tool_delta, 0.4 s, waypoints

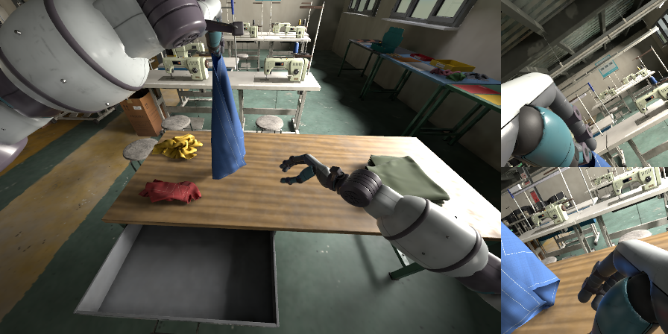R 135 477 442, -81 56 15, 14 -6 99, 45, tips 22 26 153, 30 91 155, 5 91 155. L -95 100 575, 1 76 65, -1 65 -76, 0, tips 18 -56 152, 30 -65 155, 3 -62 156. Base. Head 0 45. Camera 1470, 0 71 71, 100 0 0

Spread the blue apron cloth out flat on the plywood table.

R520541544522521494501t500500500i500500500m501499499 L500500500500500500500t507468484i498526487m505515491 B500500500
